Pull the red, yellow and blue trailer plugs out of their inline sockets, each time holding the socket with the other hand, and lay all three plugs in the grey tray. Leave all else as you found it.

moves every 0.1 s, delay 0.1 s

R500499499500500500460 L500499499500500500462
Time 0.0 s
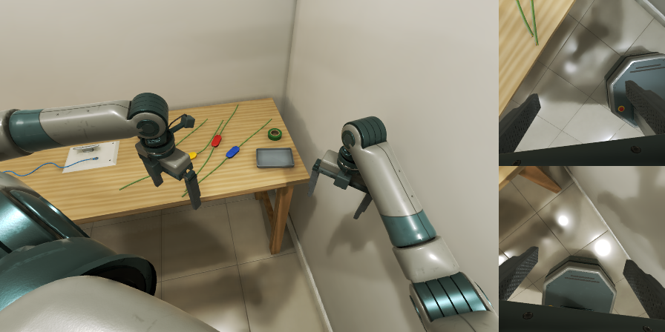C549 R558660350500600500585500447128e583620273 L448647349500600500585500447128e367578324

R490500499503498500460e502500499 L501502509501499500500
R475502499508494499460e506501496 L504508525501497500500
R463504502512489499462e509501495 L506513541502496499500
R457506508515486499500e503503496 L507517551503495499500
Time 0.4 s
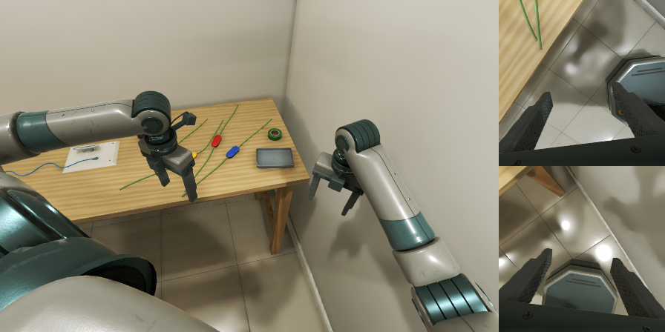C549 R553661351501600506587502451088e584621273 L449649355500600500586500449090e369580324

R458506516516485499500e496505498 L507518556504495499500
R460506522517485499500e491506499 L508518557504494499500
R464505527517485500500 L508518557504494499500
R467505529517485500500 L508518557504494499500
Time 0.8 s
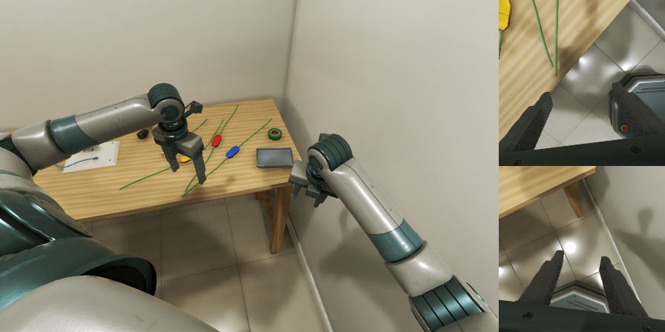C549 R536664358499596528595509471054e583623271 L452656378502600504590500456090e379594329

R469505531517485499500 L508518557504495499500
R470504533518485499500 L508517557504495499500
R471504535518485499500 L508517557504494499500
R473504536518485499500 L508518558504494499500
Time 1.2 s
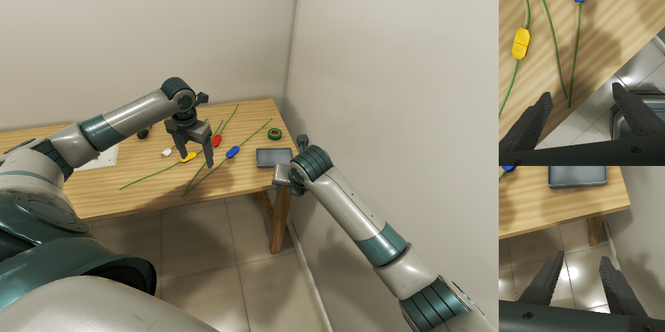C549 R526665369494589544599512489054e580624272 L454663396503600506592500461090e388600333

R474504537518485499500 L508518558504494499500
R474503537518485499500 L507518558505494499500
R474503538518485499500e490496507 L507517558505494499500
R474503537518485499500 L507517557505494499500
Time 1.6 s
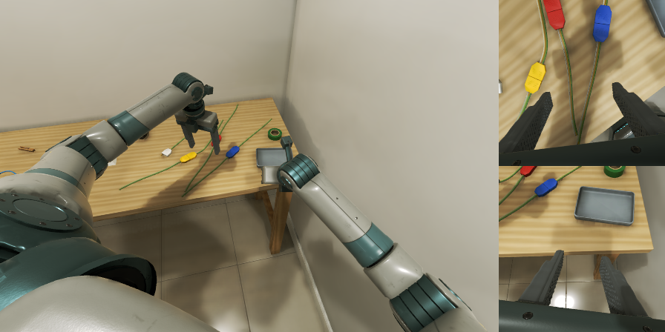C549 R516667382485578561599510511054e576624272 L457670417504599510595500468090e402605340

R474502537518485499500 L508517556505495500500
R474502535517485499500 L508517555504495500500
R477502532516487499500 L507515552504495500500
R480501528514488500500 L505513545504495500500
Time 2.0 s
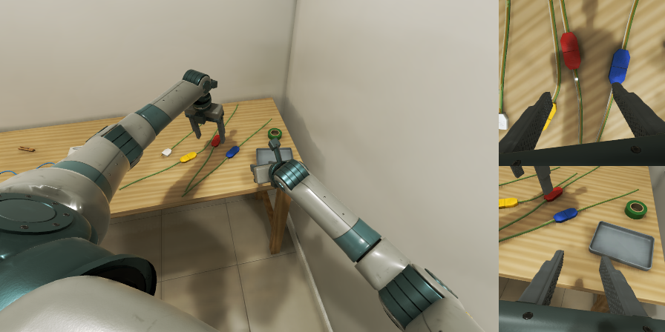C549 R506669396474565572595504531054e571622275 L459677438504599513597499474090e420605349

R487500519511492500500 L504509532504496500500
R493498510 L502503516
L500499505
R499498499501499500500
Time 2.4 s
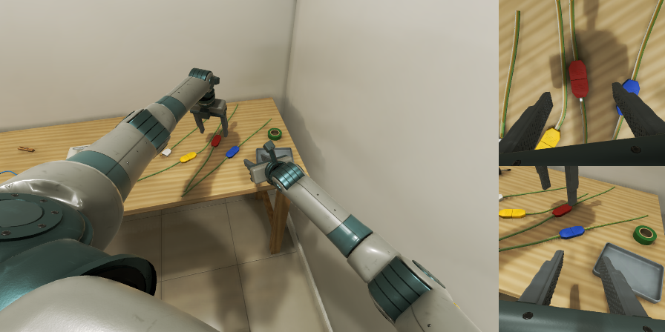C549 R501670403467556576592500539054e566620278 L460680449504599516598500478090e436600355

hold
R502499499500500500500
hold
hold
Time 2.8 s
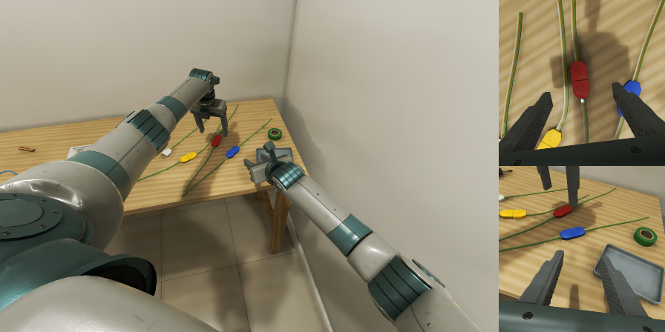C549 R501670403467556576592500540054e566620278 L460680449504598517598500478090e436600355

R500498498
R500497497 L500496496
R500497496 L500496495
hold
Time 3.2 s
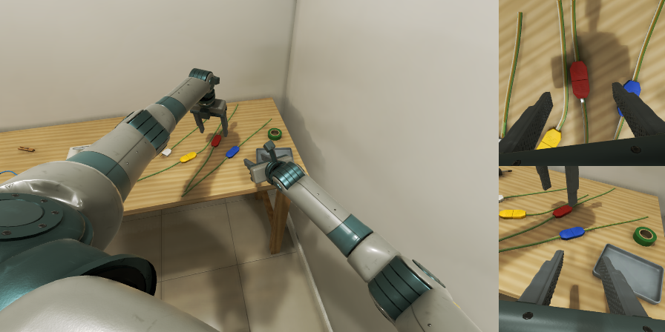C549 R501669402467556576592500540054e567620278 L460680449504598517598500478090e435600355

hold
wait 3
L500497498
Re501499504 Le503500503
hold
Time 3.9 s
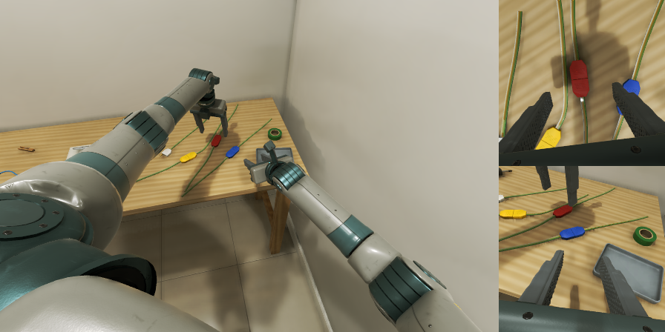C549 R501669402467556576592500540054e567620278 L460680448504598517598500478090e435600355

R501498499e503504504 Le501505502
Re502506504 Le501507502
Re503509504 Le500509502
R500497498e503509504 L500497498e499509503
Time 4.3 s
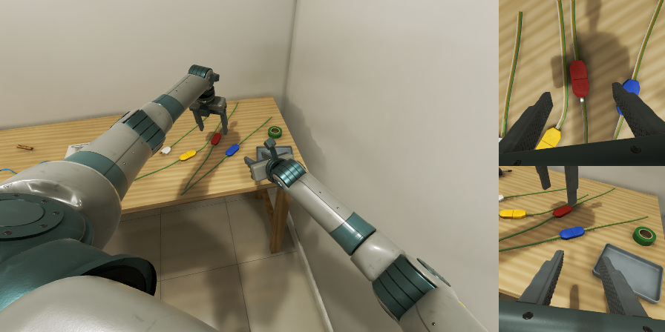C549 R501665402467556576592500540054e569619279 L460676448504598517598500478090e433599355

Re504510504 Le499510503
Re504511505 Le499511503
Re504512505 Le499513503
Re504513506 Le499513503
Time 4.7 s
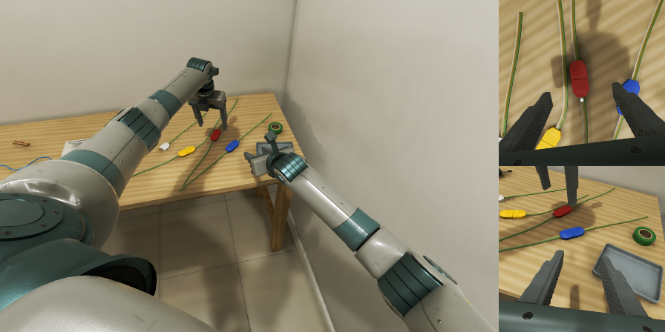C549 R501660402467556576592500540054e570617279 L460670449504598517598500478090e431597355

Re504513506 Le499514504
Re504514506 Le499514504
Re504514507 Le500515504
Re504514507 Le500515504
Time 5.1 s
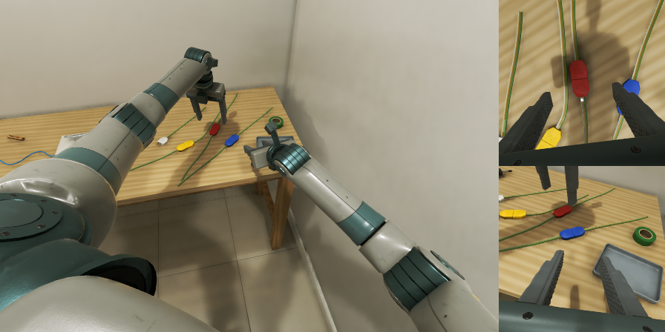C549 R501650402467556576592500540054e573615281 L460661448504598517598500478090e428595356

Re504514507 Le500515504
Re503514507 Le501515505
Re503514507 Le501515505
Re503514507 Le501515505
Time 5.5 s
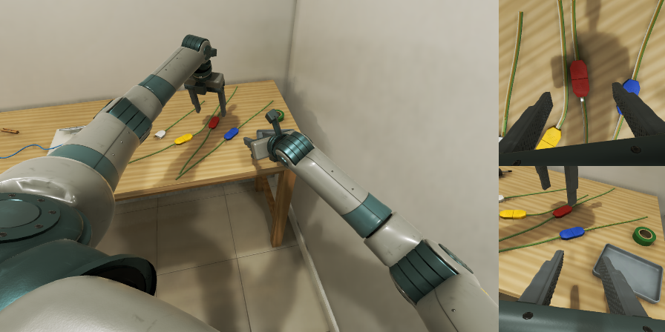C549 R501642402467556576592500540054e575611283 L460653448504598517598500478090e427592357

Re503514507 Le502514505
Re502513507 Le502514505
Re502512507 L500498498e503514505
Re502512507 Le503513505
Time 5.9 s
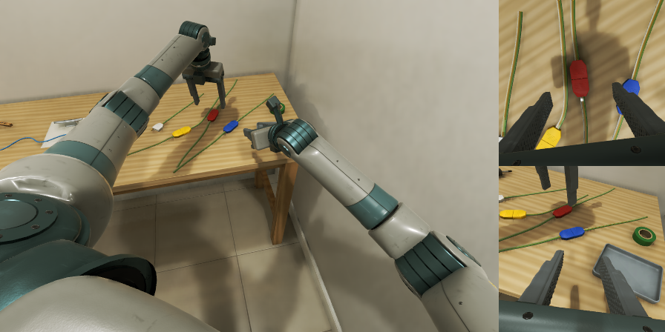C549 R501633402467556576592500540054e576607285 L460644448504598517598500478090e426589358

Re502511507 Le503513505
Re501512507 Le503513505
Re501512507 Le504513505
Re501511507 Le504513505
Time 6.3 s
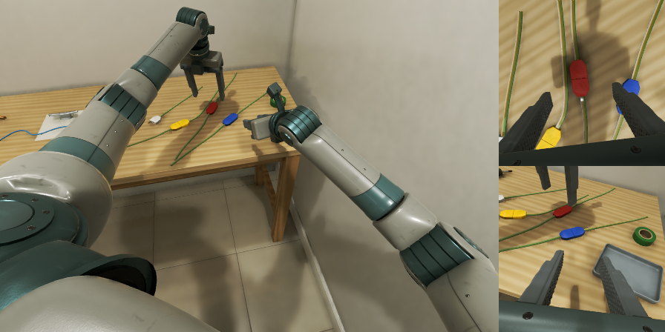C549 R501625402467556576592500540054e577603287 L460635449504598517598500478090e425585359

Re501511507 Le504512505
Re501511507 Le504512505
Re501511507 Le505512505
Re500511507 Le505512505
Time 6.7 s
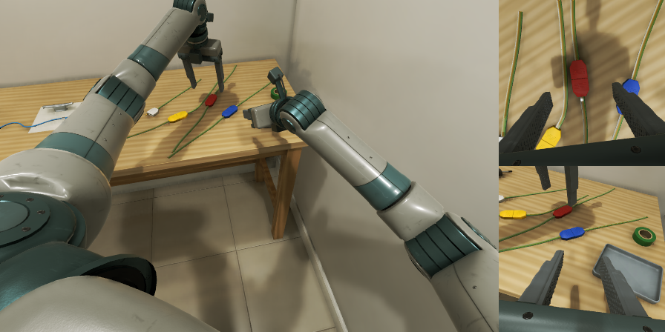C549 R501615402467556576592500540054e579599290 L460625449504598517598500478090e425581361

R500499499e500510507 Le505512505
Re500509506 L500499498e505510504
Re499507505 Le505508504
Re499506504 Le505506503
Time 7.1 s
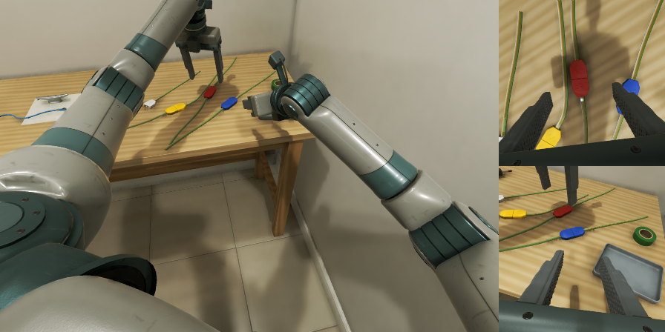C549 R501608402467556576592500540054e579595291 L460618448504598517598500478090e426578362

Re499505504 Le505506503
hold
Re499504503 L501500499e505504502
Le505503502
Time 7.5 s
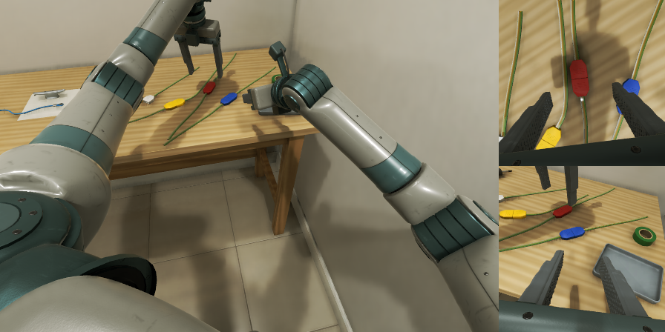C549 R501603403467556576592500540054e579592293 L460613449504598517598500478090e426576363

R500500498
hold
L500498498
hold
hold
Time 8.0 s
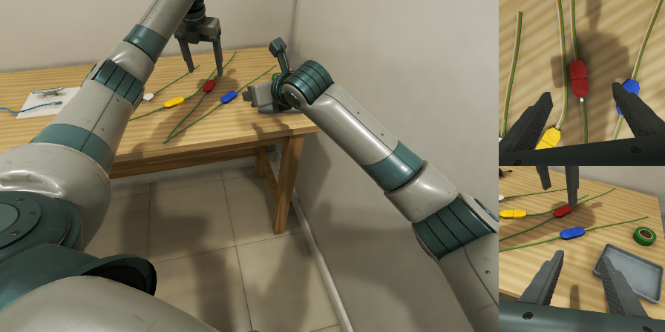C549 R501602402467556576592500540054e579592293 L460612449504598517598500478090e427575363

hold
L501510510500501500464
L502522520
L503531523500501500500
L503533517
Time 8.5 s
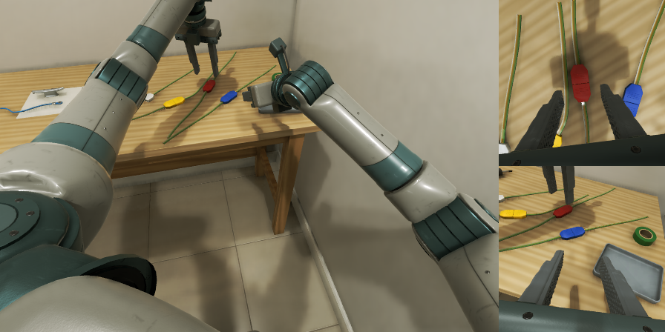C549 R501602403467556576592500540054e579592293 L461616452504599517597500478054e430574364

L502528510
L501522504
L501512501
hold
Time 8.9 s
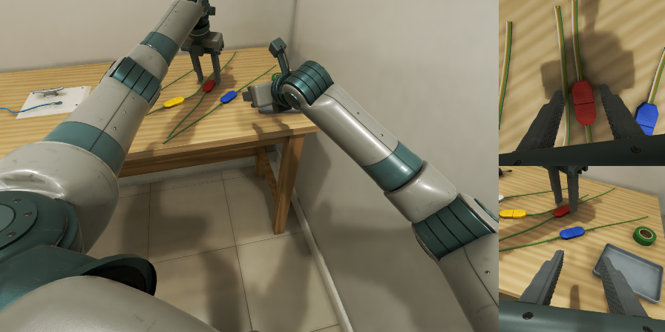C549 R501602402467556576592500540054e579592293 L461627457504599516597500477054e436575365

hold
L500499498
hold
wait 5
L500499499500500500460
